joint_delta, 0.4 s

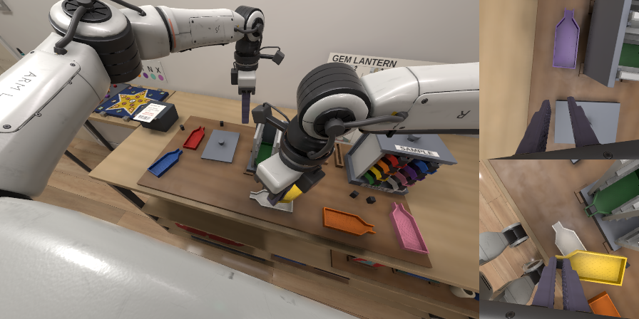R joints 107 18 -97 118 -79 79 46, 330 -7 910, 5 5 -100, 79 -61 1, 11. L joints 103 15 -110 51 -70 86 -39, 608 152 911, 0 0 -100, -95 -30 0, 30. Torso joints 299. Base. Camera 142 23 1262, 60 19 -78, 31 -95 0

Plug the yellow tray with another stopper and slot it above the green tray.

R475439546470518522136489 L501500500501499499501500 B500500500
